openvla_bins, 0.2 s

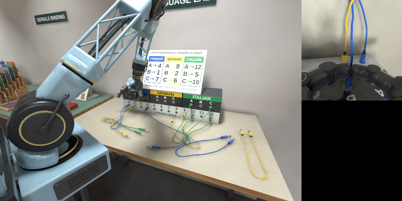R -139 -12 1107, -24 79 56, -89 -41 19, 0, tips 0 -13 159, 30 95 176, 0 8 161, -30 95 176. Base. Camera 501, -2 -93 -36

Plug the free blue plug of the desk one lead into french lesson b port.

131 126 133 128 128 128 0 128 128 128 128 128 128 128 128 128 128 128 128 128 128 128
